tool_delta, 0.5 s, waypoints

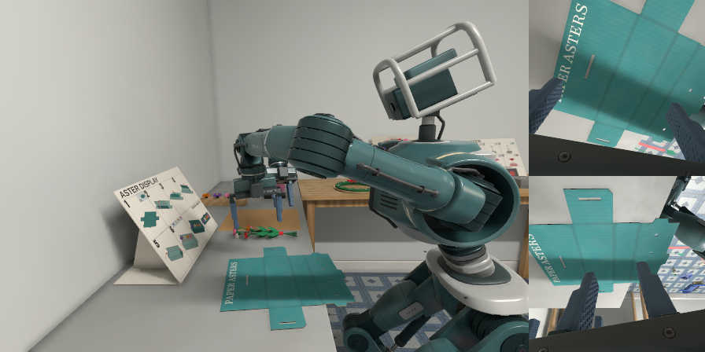R 54 255 839, 8 87 -49, 96 6 26, 41. L -28 255 684, 5 100 1, 98 -5 20, 110. Base. Camera 416, -1 19 98, 100 4 0

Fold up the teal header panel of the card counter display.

R504460599510472524500 L542451590500500518500
